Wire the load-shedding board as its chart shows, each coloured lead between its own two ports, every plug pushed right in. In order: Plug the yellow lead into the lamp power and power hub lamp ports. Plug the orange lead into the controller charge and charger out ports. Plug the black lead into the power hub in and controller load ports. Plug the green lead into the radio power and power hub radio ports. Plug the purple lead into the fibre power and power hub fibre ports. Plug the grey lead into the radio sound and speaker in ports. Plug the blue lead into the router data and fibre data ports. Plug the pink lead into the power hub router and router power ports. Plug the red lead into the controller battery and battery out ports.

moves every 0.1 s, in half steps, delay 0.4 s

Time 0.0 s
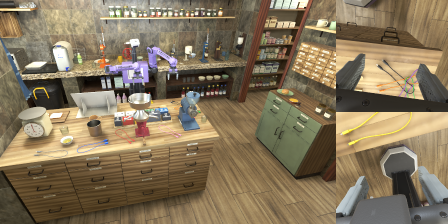C532 R416728765500600500401500485094e334686775 L517721791500600500599500515094e452644839

hold
L502494501502506501500
L508484500504516501500
L520470502506526500500e516500497
R500500500498500499500 L532458504508534500500e519504487
R501496496488506498500 L548454507511540499500e521508473
R503490490471514497500 L563458507511544499500e527514460
R507486490453524496500 L576470511511546497500e533518454
R515484492438532497500 L586484514511548497500e544518459
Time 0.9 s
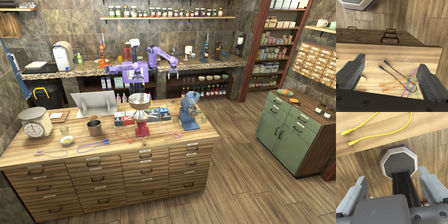C532 R416728765500600500401500485094e334686775 L519718791500600502600500505094e453644839

R524488505427536498500 L589500517512546495500e553516471
R531494520424536503500 L588516519510544495500e558514481
R533502535425536506500 L580528519510542495500
R531510543431534508500 L571536516508538494500
R524514543441530509500 L557538513508534496500
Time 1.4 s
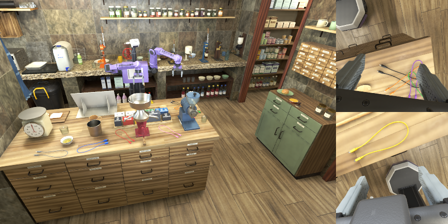C532 R417726764500596474400499499094e334683776 L533711793502599510597500474094e460646832

R518514537449524509500 L541534509506530495500
R511510526462518509500 L525524506506524495500
L514514502
hold
R499502502
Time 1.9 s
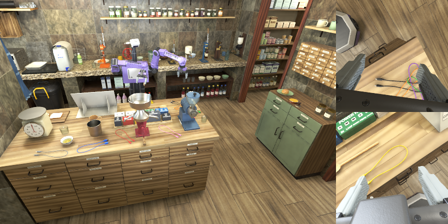C532 R424727771484573433403500524094e351671785 L548717796508599515586501448094e470649829

hold
R500500500
hold
L494506500501500503500
L482522498505498506500e507504498
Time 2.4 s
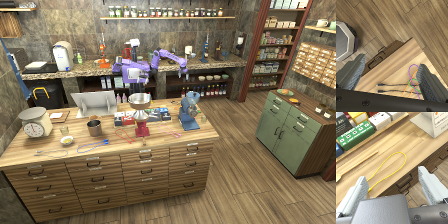C532 R425729773477563425404500530094e361668792 L551719797511598516581500441094e473650829

L464544495513498512500e515506498
L445566493519496519500e526510498
L427582494528498523500e537512497
L408592494534498525500e545516497
L392594496540502525500e553520498
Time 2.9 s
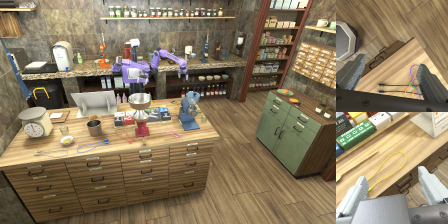C532 R425729773477563425404500529094e361668792 L549721797509598517581503442094e473650828

L382588495544506520500e557524499
L377574493544512514500e561528500
L380558490539516504500e563530505
L387540486531522493500e565532508
L398522479521526486500e563534511
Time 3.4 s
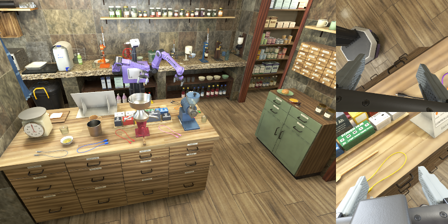C532 R425728773477563425404500529094e361668792 L532739795494592539579528446094e480652828

L411504470509526478500e561534513
L425488460496526472500e558536514
L439476454485522468500e553534517
L450466451476520469500e549532517
L463460451469514471500e543528518
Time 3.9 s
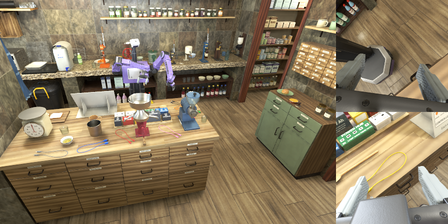C532 R425729773477563426404500529094e361668792 L509749793502580560573540444094e492658828

L473458454468510475500e536526518
L479462460469506480500e529522513
L486470471476504484500e522516511
L491478481482502490500e515510507
hold
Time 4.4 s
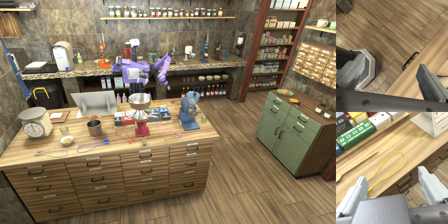C532 R425728773477563426404500529094e361668792 L498743783528583548570517430094e503665832

hold
hold
hold
R489500495514502496460 L499506491505502489460
R476500488530504491460 L498512480512506476460
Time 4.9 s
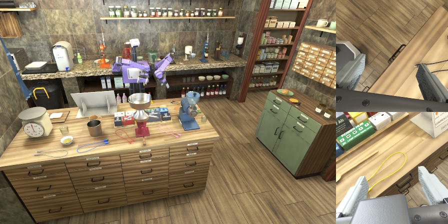C532 R425728773477563425404500529094e361668791 L496738778536587535569500427094e507668834

R453502477544506487460 L485526462517510466462
R432504464552506483484 L466538448520516462500
R414506459554508481500e370554441 L441548440520520464500e397516386
R407508456554508481500 L420552440518524468500e390530388
R400512458552508483500 L405552443515526473500e387538400
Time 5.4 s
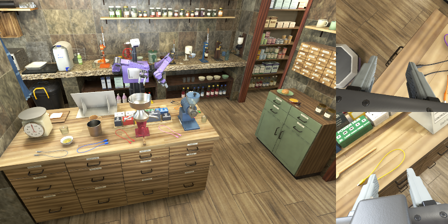C532 R423728773478570432405500530041e358669789 L496739777543583537568498426052e504667831

R397514460550506482500 L395550448513528477500e383544411
R393516460547506483500 L387548454512528483500e385546426
R391516460545506483500 L379546458512528487500e385548439
R391520460545506483500 L375542465513528492500e390550451
R392520462546508481500 L373540471512526495500e392550462
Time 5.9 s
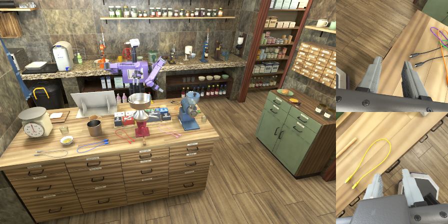C532 R405730764486592463406500535038e332679778 L482748765566564539555494417038e484670809

R394522465548508481500 L377542476509522499500e398552470
R398522466548508481500 L386544481506516500500e407556477
R406522471546506481500 L411546485504510501500
R418520474544506480500 L438546489502506501500
R436516482541506481500 L464540493
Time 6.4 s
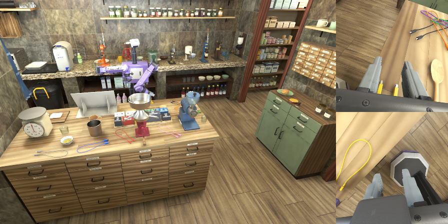C532 R383734756498600495408500539038e306691779 L458757757578555531538498408038e460680796

R454512488537506482500 L480532496
R473506494524504489500
R487502496513502493500
R496502501 L500502500
hold
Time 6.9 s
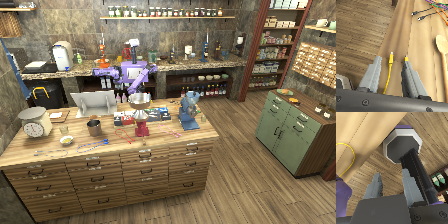C532 R366738751513596527410500543038e293699785 L443766754580554527532500405038e446690793

hold
hold
L517512505500500500487
L534522511
L546528514
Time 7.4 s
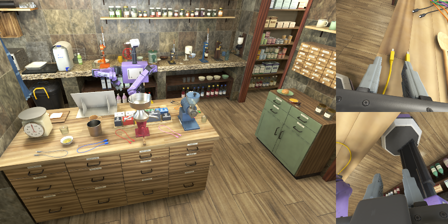C532 R363739750517592534410500544038e291701786 L442768754579554527532500405038e444692792

L545526512e542504494
L538524512
L531522510500502500500
L525520508
L517518505
L513516504
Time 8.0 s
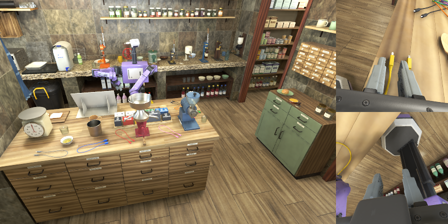C532 R363739750517592534410500544038e291701786 L448772756579554527532500405025e449692792

L510514503
hold
L504504501
hold
hold
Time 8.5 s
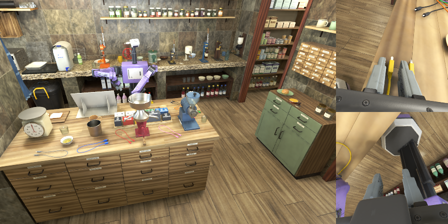C532 R363739750517592534410500544038e291701786 L453776757580554526532500405025e454694791

hold
L499502502
hold
L499504502
L500504500
L500506500
L500504500501500503500
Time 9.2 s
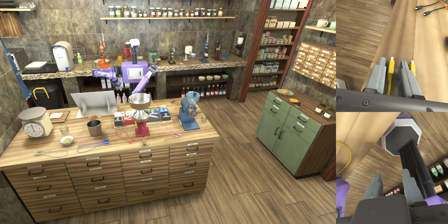C532 R363739750517592534410500544038e291701786 L454777758580554526532500405025e454694791

L500504500
L500504500
hold
L499506502
hold
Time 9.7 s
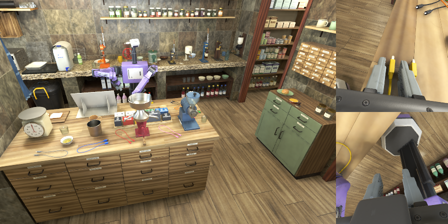C532 R363739750517592534410500544038e291701786 L454778758579555527532500405025e454695790

L500500500
hold
hold
hold
hold
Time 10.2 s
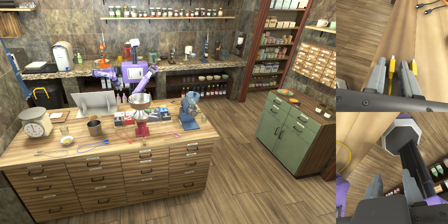C532 R363739750517592534410500544038e291701786 L453778758579555526531500405026e454695790

hold
L500502500498500499475
hold
hold
hold
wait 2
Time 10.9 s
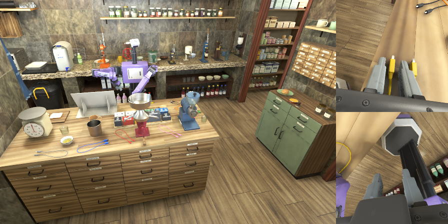C532 R363739750517592534410500544038e291701786 L453778758579555527532501405025e454695790

L499492502
L499476502
L499448504
L494426506502502501500
L478422516505512504500e505438523
L459432529508528507500e509440524
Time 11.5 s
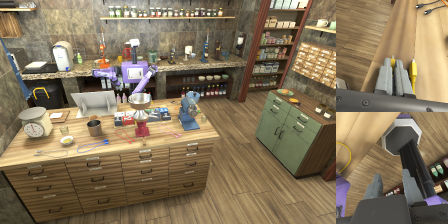C532 R363739750517592534410500544038e291701786 L453778758579555526531500405008e454695790

R503500497501502498500 L442462538509544511500
R511502493502506494500 L432490544510556516500
R536504486502512488500 L426510544507562517500
R565506480503518482500 L426516544503566518500e520498502
R596512480507524479500 L429518539498564518500
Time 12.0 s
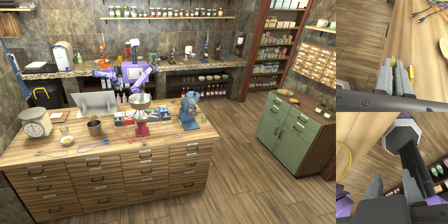C532 R363739750517592534410500544038e291701786 L449765761580557520522503403008e455684794

R619516481510528476500 L439516535497562518500
R633520485512530474500 L451508529495554515500
R636522488514530475500 L464502522494546513500
R636526492516532476500 L477500514495530509500
R635528496518532476500
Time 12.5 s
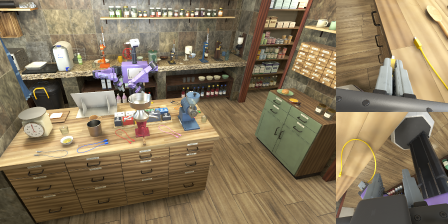C532 R372740747528590534415506552038e294704783 L436766768576564490482506402008e458681796

R635530496518534476500 L497500503499506502500
R635532498520534477500
R632534499522534477500e564564484
R632536501523534480500e566566489 L500500500
R628540504525536481500
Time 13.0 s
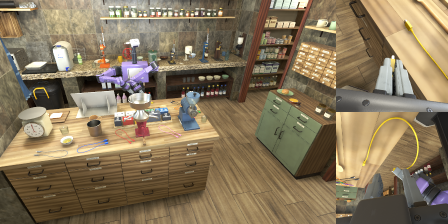C532 R399744745548580535429513569038e306713776 L429767773564569467455500411008e462681796

R625544503526536479500
R616554503525536481500
R604562503524534482500
R577566501518524489500
R551564499509514492500
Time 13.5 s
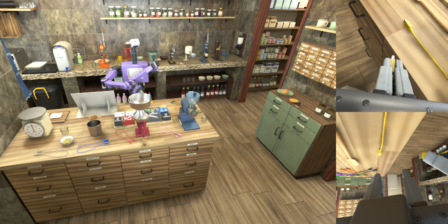C532 R428752745568566532451508587038e319725772 L429767773564570467454500411008e462681796

R526552498
R509540499
R501524498
hold
hold
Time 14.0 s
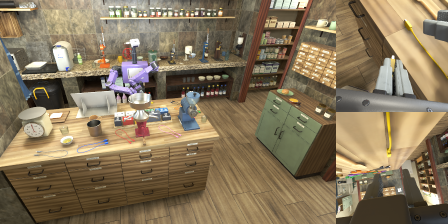C532 R445765745579555527467500594038e330737774 L429767773564570467454500411008e462681796

hold
hold
R513510504502510501487
R529520509502520501500
R539526514500524500500
R543526516500522500500
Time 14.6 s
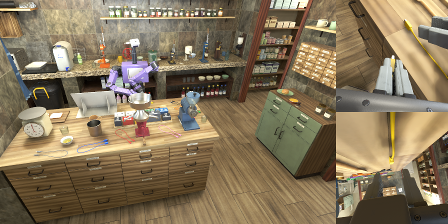C532 R445769744579555527468500595038e331739775 L429767773564570467454500411008e462681796

R539524516501518498500
R532522512501514498500
R525522508500510500500
R517522505
R513522504
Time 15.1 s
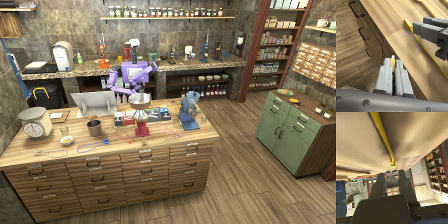C532 R451772746582555518479500598025e332742776 L429767773564570467454500411008e462681796

R510520503
hold
hold
R502502501
R502502501500500500475
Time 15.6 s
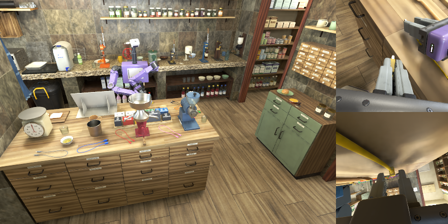C532 R456777748583555513485499599025e334744777 L429767773564570467454500411008e462681796

hold
hold
hold
hold
hold
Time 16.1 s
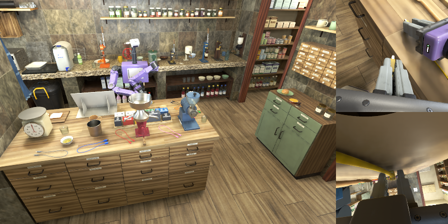C532 R456778748583554513485500599008e335745777 L428767773564570467454500411008e462681796

R499492502 L495488511499492504500e501494503
R499478502 L488476524500486506500
R498454499 L479460540501480511500
R490432497500502500500 L476450551501476511500
R475410492498504506500 L473440561500472513500
R458398481498508512500 L476436564502470513500e496444539
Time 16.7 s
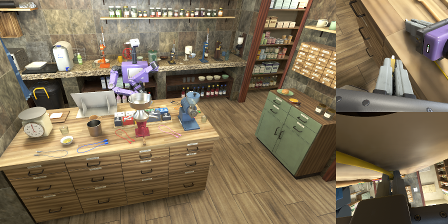C532 R457778748583554513485500599008e335745777 L428766773564570468455499410008e462681796

R446400464498514520500 L481436561504466514500e506448540
R441410446497520529500 L491442556504464514500e516456536
R445424428498524535500 L504454541506462514500
R450434417499526537500 L513468527506464514500
R462446413501528538500 L519484512507468513500
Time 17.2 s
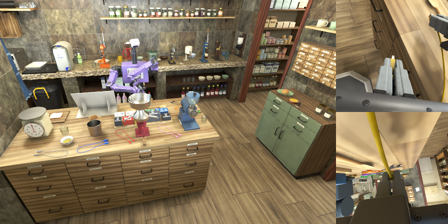C532 R452762746581558510488500599008e331737774 L423755784562576479472497404008e461671801

R474458416501526536500 L518494503506474508500
R485472426502524534500 L513498500505482506500
R493482441501522530500
R497490463502516521500
L500500500
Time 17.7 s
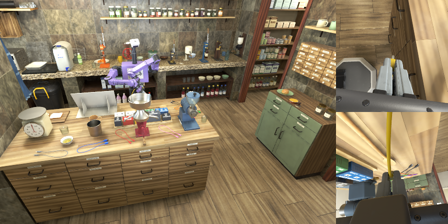C532 R442748731566575497505499600008e330719770 L425748791557582497496499400008e466665807

hold
hold
hold
hold
R500500500 B500500504
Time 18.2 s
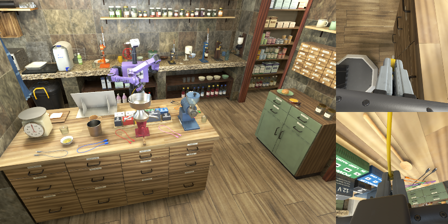C532 R441745722552585491517500599008e341708770 L426748791556583501502500400008e468665808

B500500516
B500500532
R504500501 L504500501 B500500548
R508500502 B500500559
B500500567
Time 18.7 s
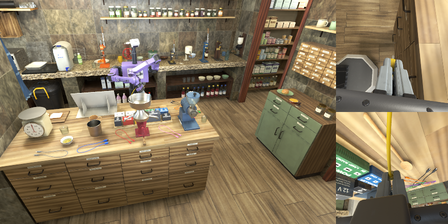C532 R442745722552585492516500599008e341708770 L426748791556583502503500400008e468665808

B500500569
B500500566
B500500559
B500500548
B500500533
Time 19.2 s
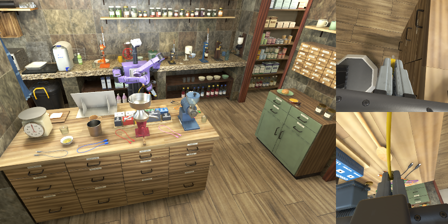C532 R471745735552585503496500600008e360708762 L442748799554583513523500403008e478665823

R496500499 B500500516
R495500496501500498500 B504500498
B513500479
L497500495 B525499461
R499504489 B534498446
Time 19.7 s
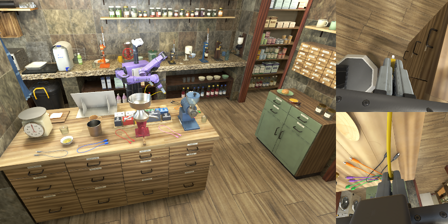C532 R494745751551585512478500598008e382708758 L454748809551583522540500408008e486665840

B540498438
R496502492 L498502493 B543498437
B541498439
B535498446
B525499460
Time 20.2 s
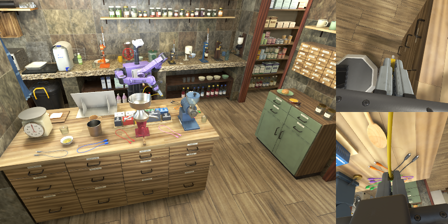C532 R483745729553585505491500600008e376708751 L451748792553583515528500404008e487665823

R500496506 B514499479
R503496509
R507496511 L503496509
hold
hold
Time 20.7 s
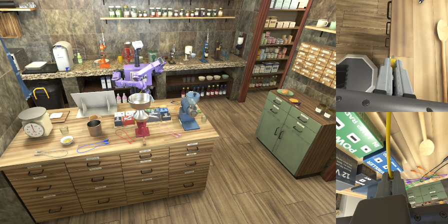C532 R462746697553585496510499600008e360708739 L442748765556583506509501400008e484665787

R497502495
hold
hold
hold
hold
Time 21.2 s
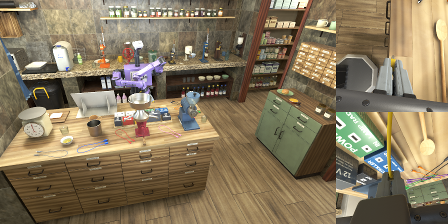C532 R463745698553585495510500600008e359708739 L443747766555583505509500400008e484665785

hold
hold
R496498499500516506500 B500500500
R490496497502534513500
R482494492504552520500
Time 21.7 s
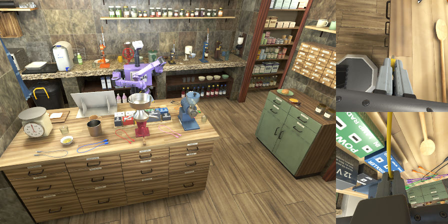C532 R462745698553585495510500600008e359708739 L443747766555583505509500400008e483665785

R472494489509564526500
R463492484510572528500
R459490483514576528500
R455488484517578526500
R452488487519578525500
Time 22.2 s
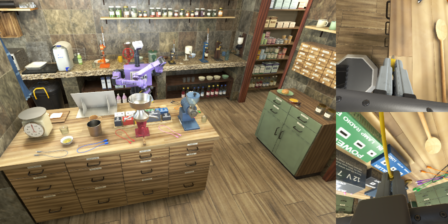C532 R460745697545589487529499596008e360706739 L442747766555583505509500400008e483665785

R449490488522576524500
R449490490523576520500
R450492493526576517500
R451494495527576513500
R451496497531578510500
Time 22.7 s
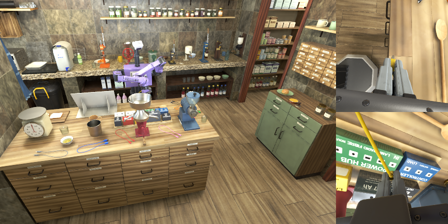C532 R452743694518597481574499567008e366697742 L443747765555583505509500400008e483665785

R454496500531578508500
R455496503532578504500
R456498505532578499500
R459500504530578497500
R464502501531578493500
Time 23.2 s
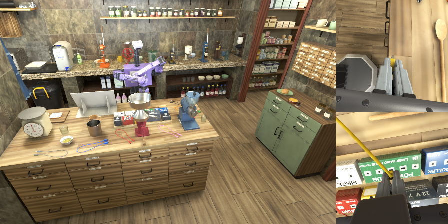C532 R441742692502600496598499519008e373695744 L443747765555583505509500400008e483665785

R472502502531578489500
R480504498529580486500
R489504495529580482500
R501508490526580479500
R516510484522580476500
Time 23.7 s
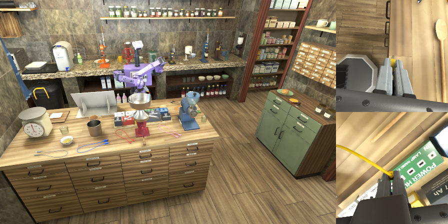C532 R434742693505599514595499469008e371697743 L442747765555583505509500400008e484665785

R530512478518578474500
R549516471517574474500
R563524465512568474500
R575538463508552480500
R581552462505536485500
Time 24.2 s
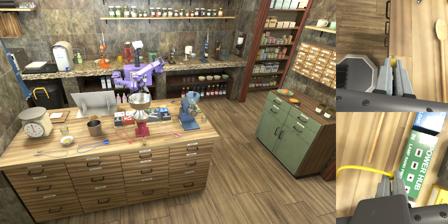C532 R433743691532592523559499419008e359703739 L442747765555583505509500400008e484665785

R570560470
R553560479
R533550489
R516538495
R507522498
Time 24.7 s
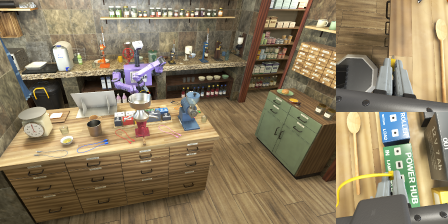C532 R446750684552584514524501403008e360712739 L442747765556583505509500400008e483665785

hold
R502504501
hold
hold
hold
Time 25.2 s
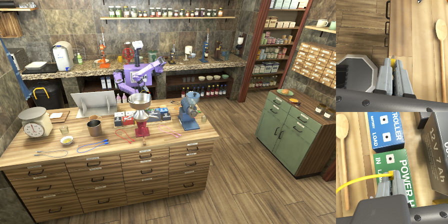C532 R451759682553584512522500402008e370716741 L442747765555583505509500400008e483665785

hold
R500502500
R502504501500502500500
R501506503
R501508503
R501508503
R501510503
R500510500
